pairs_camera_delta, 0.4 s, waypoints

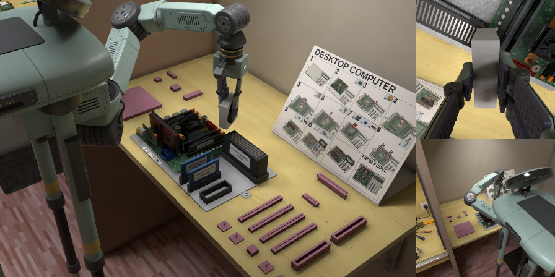R 61 -107 1369, 0 80 60, -89 -28 36, 24. Base. Camera 1761, 0 -80 -60

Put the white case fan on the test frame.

position x=-27 y=+91 z=-110 rotation rx=-0.4 ry=+15.3 rz=+11.5 grip=-10
